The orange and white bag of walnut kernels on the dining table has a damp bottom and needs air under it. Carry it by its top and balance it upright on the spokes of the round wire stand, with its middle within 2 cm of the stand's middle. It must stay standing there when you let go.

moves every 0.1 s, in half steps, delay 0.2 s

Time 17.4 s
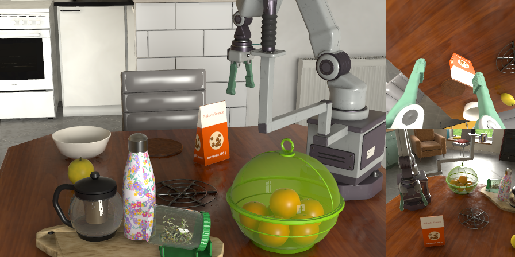C518 R540626747500600500440500420100

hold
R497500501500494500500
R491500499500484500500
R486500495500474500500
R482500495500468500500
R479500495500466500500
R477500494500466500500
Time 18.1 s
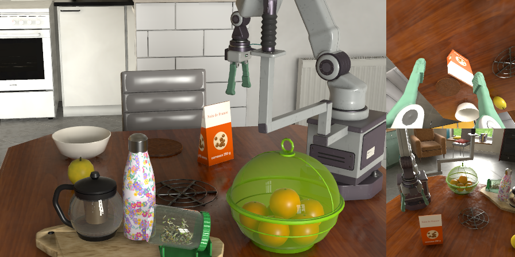C518 R537626747500600500455500411100

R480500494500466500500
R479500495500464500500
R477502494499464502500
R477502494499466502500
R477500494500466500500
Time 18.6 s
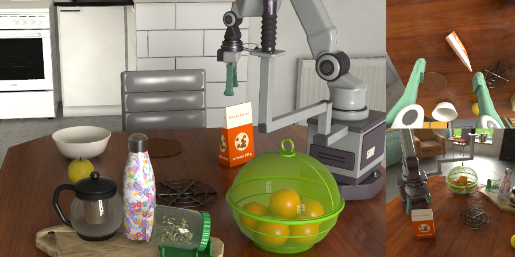C518 R531626745500600500483500401100

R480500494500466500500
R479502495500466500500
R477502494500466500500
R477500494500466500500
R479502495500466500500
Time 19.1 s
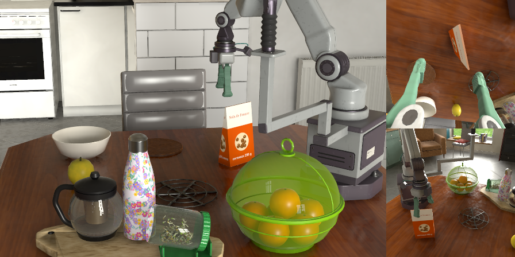C518 R525626744500600500516500401100

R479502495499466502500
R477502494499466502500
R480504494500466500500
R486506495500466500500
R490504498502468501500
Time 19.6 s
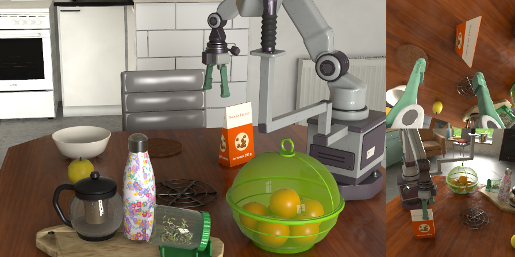C518 R519627742500600500550500414100

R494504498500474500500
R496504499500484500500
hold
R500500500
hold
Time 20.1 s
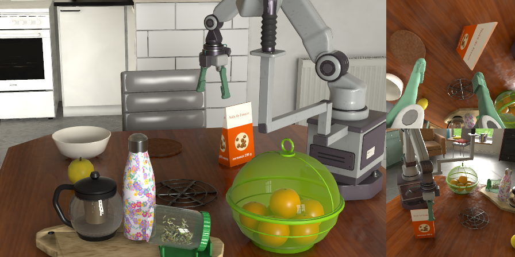C518 R517628741500600500566500425100

hold
R516500499
R539500496
R561500493500502500500
R573498493500504500500
R569498495500504500500
R555500494
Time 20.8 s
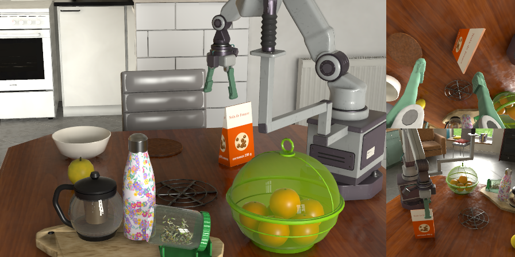C518 R525628741500600500566500425100

R532500496
R513500499
hold
hold
R500504500500502500483
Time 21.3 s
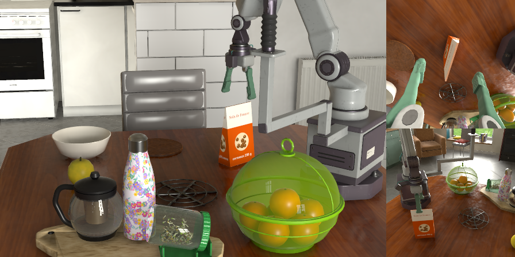C518 R537628740500600500564501424100

R500524500
R502546501500500500464
R502560501
R500562500500500500473
R500548500
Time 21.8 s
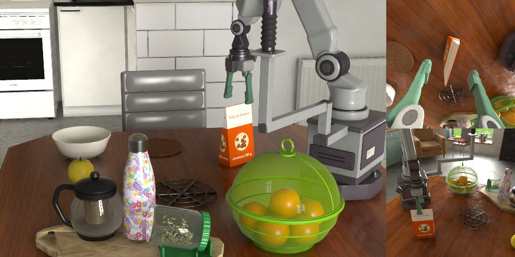C518 R537635740500600500564500423064

R500532500
R500516500
hold
hold
R500500500500500500460
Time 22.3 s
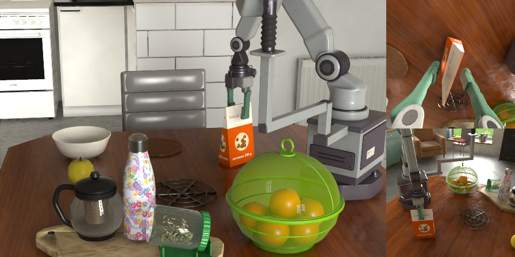C518 R537645740500600500564500423046

R500500500500500500460
R500500500500500500460
R500500500500500500474
hold
hold
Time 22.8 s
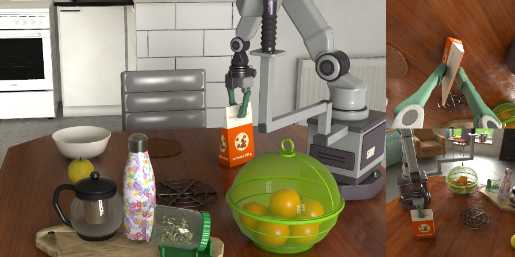C518 R537645740500600500564500423013

R500496500
R500484500
R500472500
R500460500
R500456500
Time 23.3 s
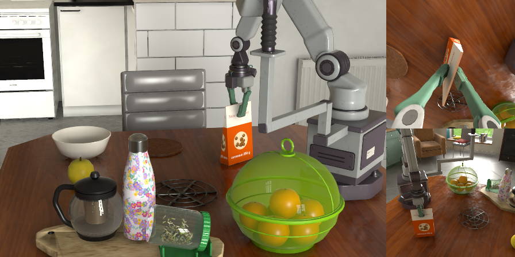C518 R537643740500600500564500423009

R500470500
hold
hold
hold
R490498486
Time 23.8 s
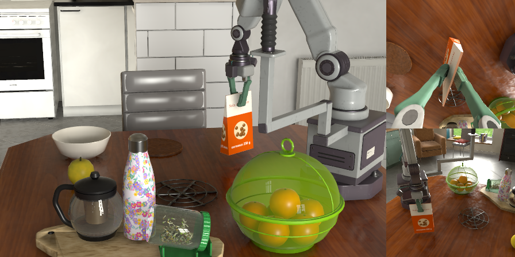C518 R537636740500600500564500423009

R478498468
R468496448
R459496433
R450496421
R446496413
R444494410
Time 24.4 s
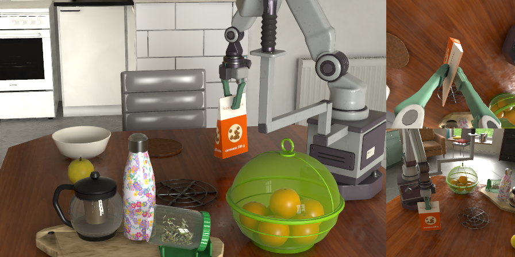C518 R529635727500600501564500423009

R444494410
R442494411
R441496410
R441496410
R442496411
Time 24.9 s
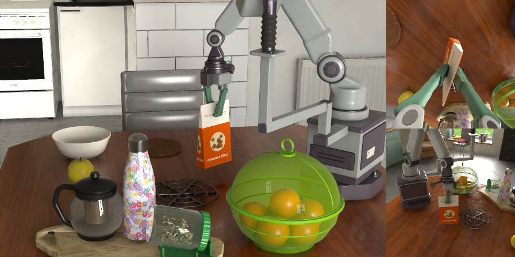C518 R514634702500600501564500423009

R444496410
R444498412
R450510424
R461524441
R476534461
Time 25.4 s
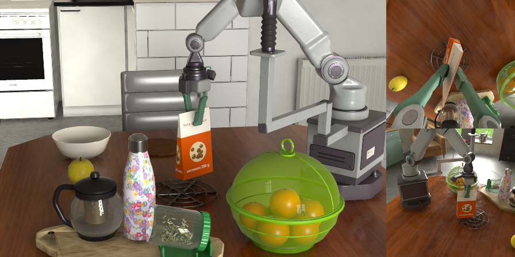C518 R500634680500600501564500423009

R487536481
R493528493
R497516498
R500506500
hold
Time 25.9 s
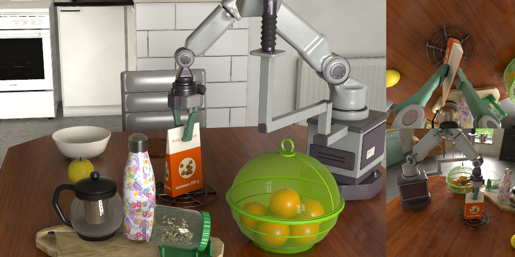C518 R494642670500600500564500423009

hold
R500504500500500500531
hold
hold
hold
hold
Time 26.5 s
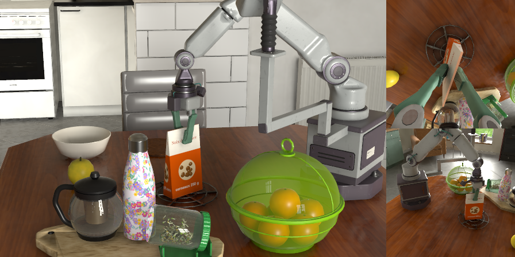C518 R494643670500600500564500423028

hold
R500486500500500500513
R500466500
R499444502500500500521
R500424500
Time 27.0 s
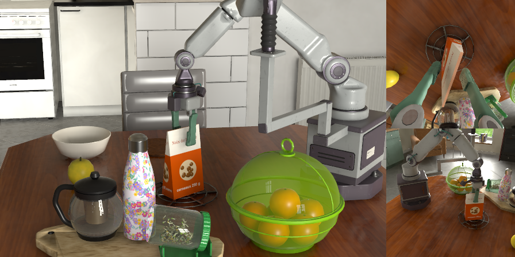C518 R494641670500600500564500423053

R500414500500500500526
R500412500
R500422500499500497519
R500436500
R500458500500500500500
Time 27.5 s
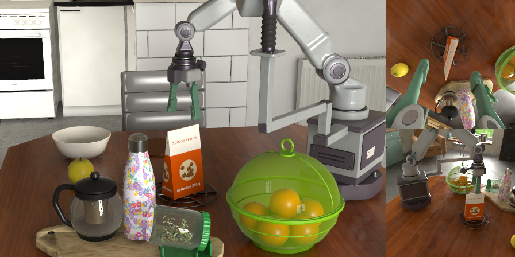C518 R494619670499600500564501423092

R500482500
hold
R500500500
hold
hold
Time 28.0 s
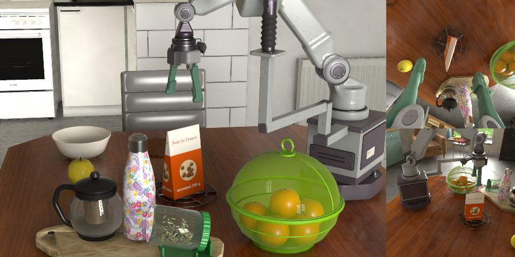C518 R494612670500600500564500423100

hold
hold
hold
hold
hold
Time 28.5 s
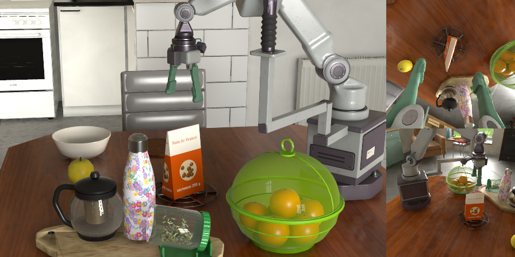C518 R494612670500600500564500423100

hold
hold
hold
hold
hold
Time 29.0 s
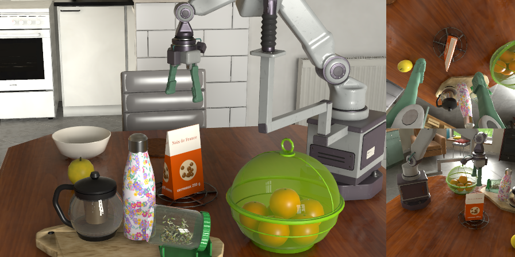C518 R494612670500600500564500423100

done
